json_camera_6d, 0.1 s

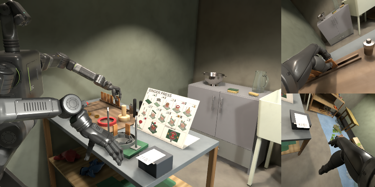R -131 227 800, -1 96 28, 100 2 -4, 96, tips 15 -12 123, 21 106 124, 4 106 125, -13 107 122, -28 104 102. L -176 44 1799, 23 92 31, -71 38 -60, 5, tips 15 -35 124, 24 -54 125, 6 -54 125, -10 -40 65, -22 -39 59. Base. Camera 1434, 1 -96 -28
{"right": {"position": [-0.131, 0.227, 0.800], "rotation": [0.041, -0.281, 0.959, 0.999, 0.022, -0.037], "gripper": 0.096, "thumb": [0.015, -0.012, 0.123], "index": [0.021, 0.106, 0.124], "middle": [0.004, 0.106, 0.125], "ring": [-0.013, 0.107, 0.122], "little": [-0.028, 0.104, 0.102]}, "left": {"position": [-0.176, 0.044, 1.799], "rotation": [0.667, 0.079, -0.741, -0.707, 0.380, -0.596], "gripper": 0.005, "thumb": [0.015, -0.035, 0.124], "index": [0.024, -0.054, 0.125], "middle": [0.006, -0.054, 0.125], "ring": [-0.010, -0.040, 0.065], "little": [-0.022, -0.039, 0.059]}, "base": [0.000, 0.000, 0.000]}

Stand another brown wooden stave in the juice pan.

{"right": {"position": [-0.131, 0.227, 0.800], "rotation": [0.041, -0.281, 0.959, 0.999, 0.022, -0.037], "gripper": 0.096, "thumb": [0.015, -0.012, 0.123], "index": [0.021, 0.106, 0.124], "middle": [0.004, 0.106, 0.125], "ring": [-0.013, 0.107, 0.122], "little": [-0.028, 0.104, 0.102]}, "left": {"position": [-0.176, 0.044, 1.800], "rotation": [0.667, 0.079, -0.741, -0.707, 0.381, -0.596], "gripper": 0.000, "thumb": [0.017, -0.056, 0.116], "index": [0.022, -0.046, 0.122], "middle": [0.005, -0.047, 0.121], "ring": [-0.010, -0.040, 0.062], "little": [-0.021, -0.039, 0.057]}, "base": [0.000, 0.000, 0.000]}
